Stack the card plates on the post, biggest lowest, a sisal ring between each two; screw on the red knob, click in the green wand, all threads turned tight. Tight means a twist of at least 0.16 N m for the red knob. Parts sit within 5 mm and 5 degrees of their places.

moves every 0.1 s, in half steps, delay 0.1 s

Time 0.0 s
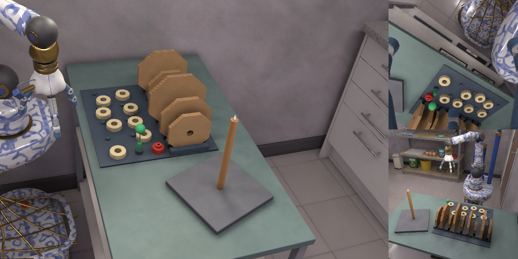C539 R422700496499600500459499591142t500418647i571541647m429541647e350632533

hold
B500498500
B500493500
B500486500
B501479500
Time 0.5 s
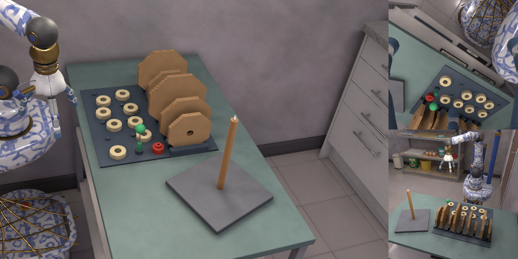C539 R423700492500600500459500591142t500418647i571541647m429541647e351632530

B501472499
B501466499
B501461500
B501456500
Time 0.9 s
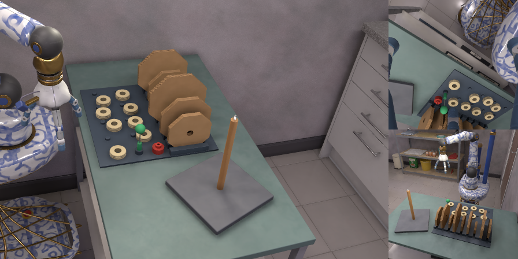C539 R429700480500600500459500591142t500418647i571541647m429541647e357632517

B501452499
B501449499
B501447499
B501446499
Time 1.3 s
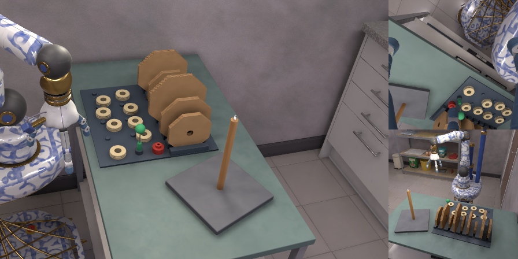C539 R440700457499600500459499591142t500418647i571541647m429541647e367632497

B501446499
B502447500
B502449500
B501451499
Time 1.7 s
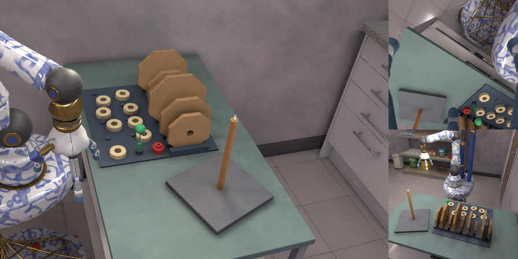C539 R449700438499600500459499591142t500418647i571541647m429541647e377632476

B501454499
B501459500
B501464500
B500470499
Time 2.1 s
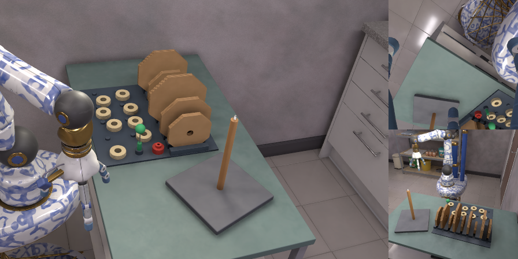C539 R457700421499600500459499591142t500418647i571541647m429541647e385632459

B500475499
B501482500
B501489500
hold
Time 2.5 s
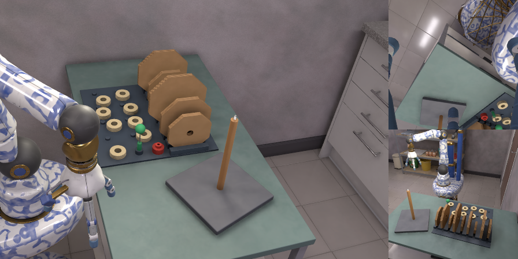C539 R460700413499600500460499591142t500418647i571541647m429541647e388632451

hold
hold
hold
hold
R500496500
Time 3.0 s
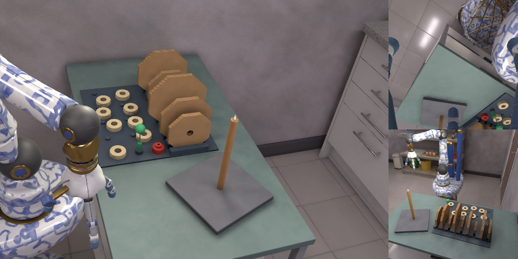C539 R460700414499600500460499591142t500418647i571541647m429541647e388632451

R500486500e500486500
R500474500e500472500
R500464500e500462500
R500454500e500460500
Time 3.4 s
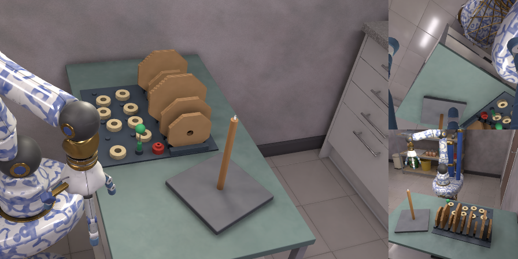C539 R460696414499600500460499591142t500418647i571541647m429541647e388627451

R500448500e500458500
R500454500e500458500
R500456500e500458500
R500458500e500458500
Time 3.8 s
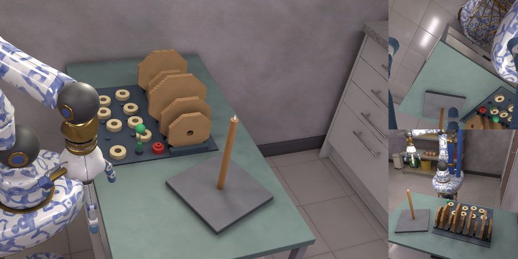C539 R460684414499600500460499591142t500418647i571541647m429541647e388618451

R500460500e500458500
R500460500e500458500
R500460500e500458500
R500458500e500458500
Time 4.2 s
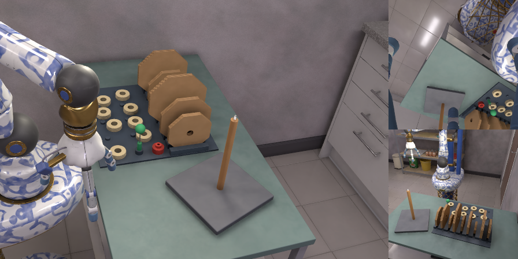C539 R460676414499600500460499591142t500418647i571541647m429541647e388608451

R500458500e500458500
R500458500e500458500
R500458500e500458500
R500460500e502458501
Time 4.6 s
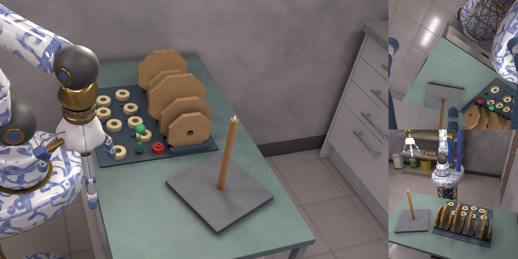C539 R460666414499600500460499591142t500418647i571541647m429541647e388599451

R502470501e502458501
R502482501e501470498
hold
hold
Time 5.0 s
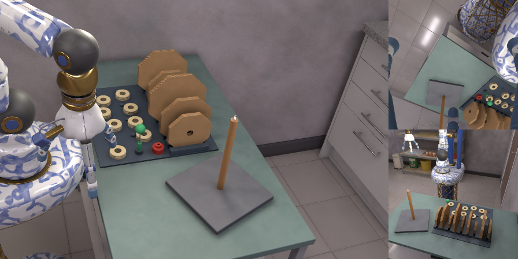C539 R460661414499600500460499592142t500418647i571541647m429541647e388593451

hold
hold
hold
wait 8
R505502518496490499500
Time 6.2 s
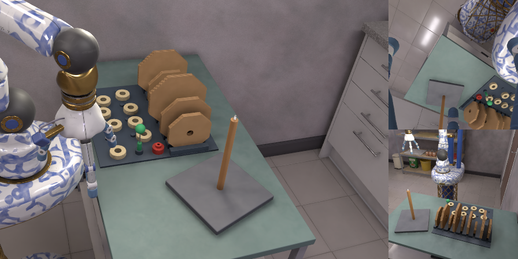C539 R460661414499600500460499591142t500418647i571541647m429541647e388593451

R509506540492480498500t500503500i498499500m502499500
R514510558490474497500t500508500i493496500m507496500
R518514570489468495500t500512500i490494500m510494500
R519516575487466494500t500510500i491495500m509495500
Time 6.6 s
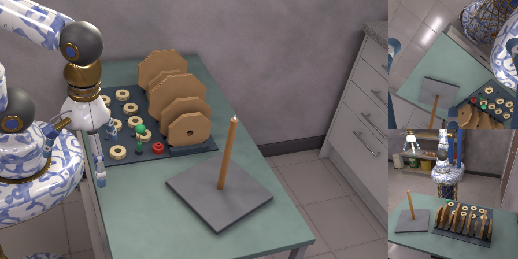C539 R462663423502600494445506584135t500424647i566538647m434538647e382595450

R517516574487466494500t500508500i491495500m509495500
R517516574489466495500t500506500i491495500m509495500
R517518574489466495500t500505500i491495500m509495500
R517518576487464494500t500506500i491495500m509495500
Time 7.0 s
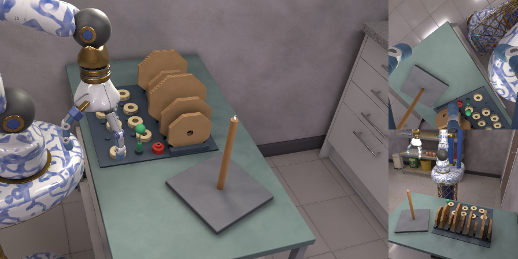C539 R467667442510598484424518562108t500436647i553530647m447530647e379596448

R515518576487464494500t500507500i491495500m509495500
R515520574489466495500t500508500i491495500m509494500
R515520574489466495500t500508500i490494500m510494500
R515520574489466497500t500508500i490494500m510494500
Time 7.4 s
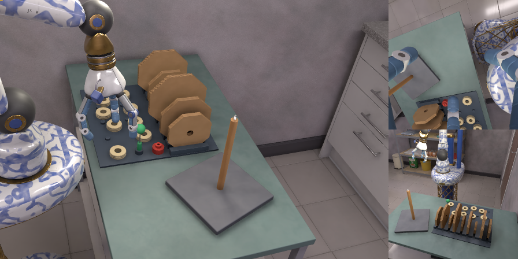C539 R469671456519596478413526541088t500444647i543525647m457525647e382596447

R513520573489464497500t500508500i490494500m510494500
R513520573489464495500t500508500i489494500m511494500
R512522571489466495500t500510500i489494500m511494500
R514524571489466495500t500512499i495497499m505497499
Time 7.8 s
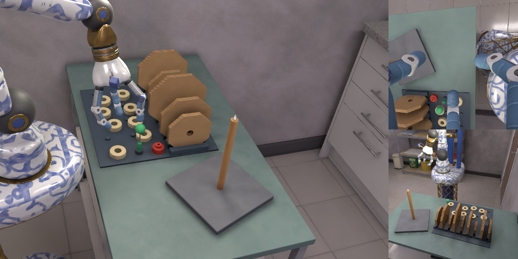C539 R472675472528593475406532513062t500454647i531518647m469518647e388593449

R514524571489464495500t500513499i495497499m505497499
R511522568489464495500t500512500
R511522568489466497500t500509498i486492495m514492495
R511524568489466497500t500501500i499499500m501499500
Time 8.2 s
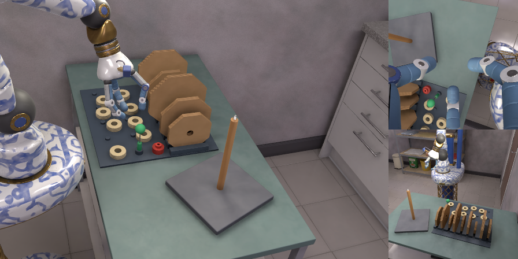C539 R475680487539589475408536485042t500470646i525514646m475514646e396591455

R511524568487464494500t500503500i498499500m502499500
R509524566487464494500t500516495i485491493m515491493
R509524566489464495500t500500501i503502501m497502501
R509526566489464495500t500496502
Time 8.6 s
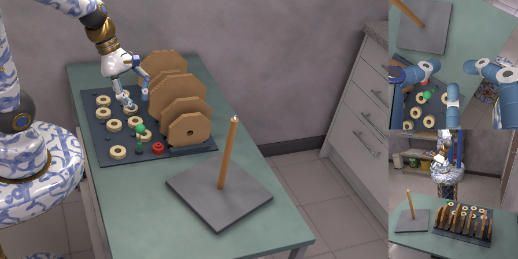C539 R477685503549584478417536457018t500480644i513508642m487507642e404589464

R508526563489466495500t500492503
R508524563489466495500
R508524563487464494500
R508526563487464494500
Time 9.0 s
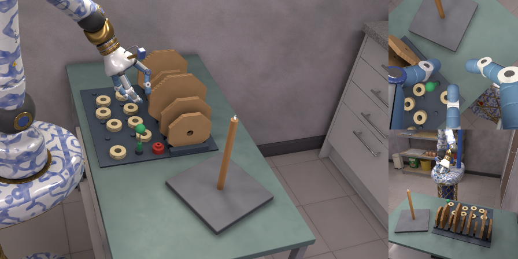C539 R479691519558580485436533431038t500472647i523514646m477513646e412590473

R508526563489466495500
R509524561489466495500
R507524561487464496500
R507526561487464496500
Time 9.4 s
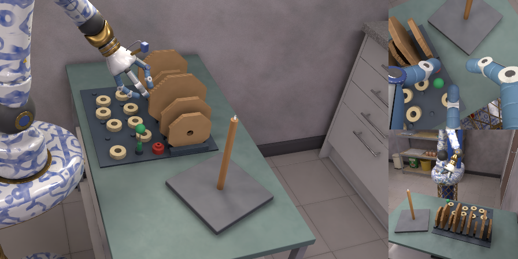C539 R481697533564576493458527413039t500472647i524514646m476514646e419592484

R509526561487466494500
R507526561489466495500
R507526561489464495500
R507526561487464494500
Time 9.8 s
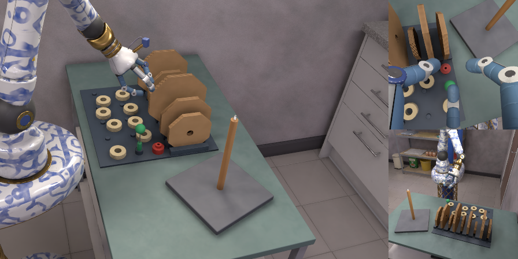C539 R482702545567574502480520404039t500472647i524514646m476514646e425596493

R507526561487464494500
R509526561489464495500
R509526561489466495500
R508528563487466494500
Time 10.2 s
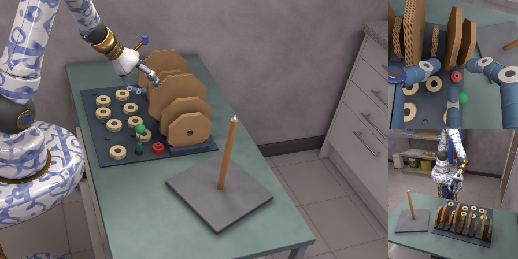C539 R483708560569572513508510401039t500472647i524514646m476514646e430601502

R507528561489466495500
R506522548491470495500
R506514535492478498500
R504506520496488499500
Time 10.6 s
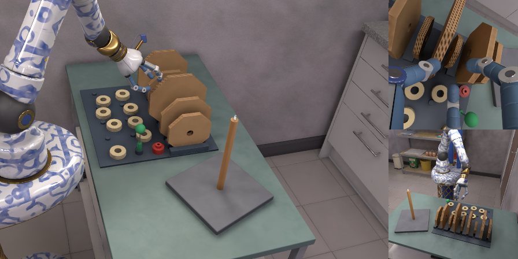C539 R484715573567571523532500405039t500472647i524514646m476514646e433606509

hold
hold
hold
R507514504
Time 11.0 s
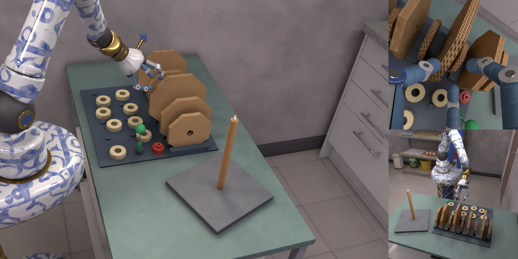C539 R484715574567571524534500406039t500472647i524514646m476514646e433606509

R515528511t500503500i498499501m502499501
R521534513t500506500i497498501m504498501
R524534511i496497500m504498500
R524528509t500506500i495497500m505497500
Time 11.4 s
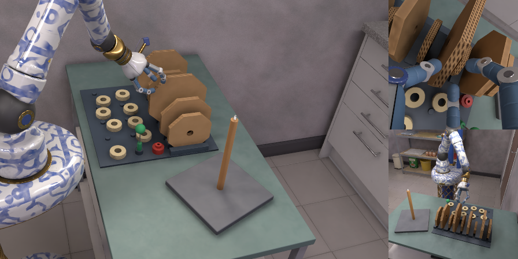C539 R489722576566571524534500406031t500477647i521512647m479512647e437612514

R520520508502500501500t500506500i495497500m505497500
R511510503t500506500i495497500m505497500
Rt500501500i495497500m505497500
Ri499499499m506496499
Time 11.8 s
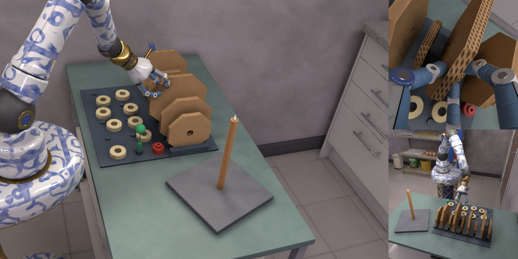C539 R491724578566571524534501406022t500482647i517510648m484510648e439614516

Rm506496499
Rm506496499
Rm506496499
Rm506495499
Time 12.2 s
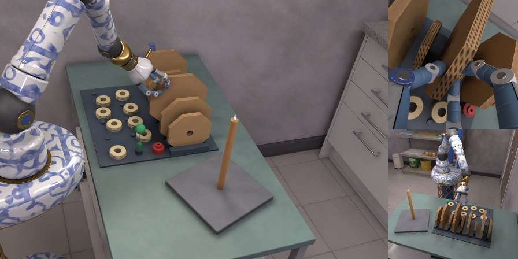C539 R491724578566571524534501406019t500480648i516509646m489508648e439614516

Rm506495499
R500500500m507495498
Rt500505498i497499499m506495497
Rt500512495i490494495m512491491
Rt500518492i483490491m519487486
Rt500519491i483490490m520485485
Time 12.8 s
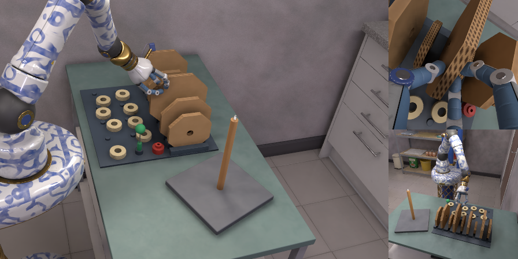C539 R491725578566571524534501406010t500481647i510507644m496507646e439614516

Ri488491492m515485487
Rt500518491i490491493
Rm514485488
R500496500
R500476500
R499456498
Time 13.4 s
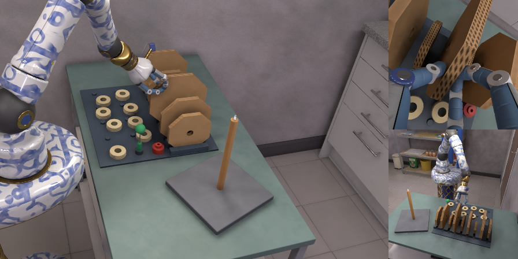C539 R491723578566571525534501406009t500481647i509507644m497507645e439613515

R499458496504502499500i491490493m513484488
R501470496509506497500
R507474490517510493500
R510472480524514490500m511483489
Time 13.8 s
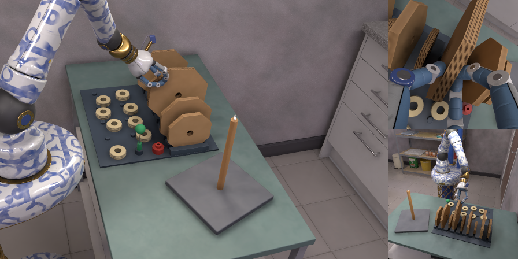C539 R492716577568569526531505405009t500481647i509506644m497507645e436609511

R513470472528516490500
R516470469531518488500
R517470465531518488500
R517470463530518490500
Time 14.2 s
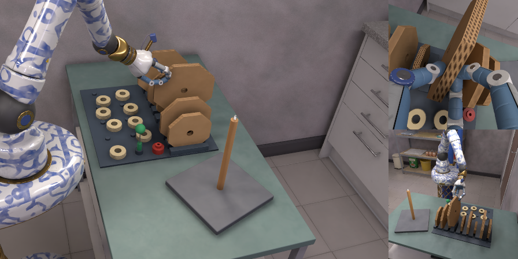C539 R495709571576557531520525405009t500481647i509506644m497506645e435606506

R518470462530518490500t500519490i491490493m510482489
R520470460531516488500
R519468458531516488500
R520468456531518488500
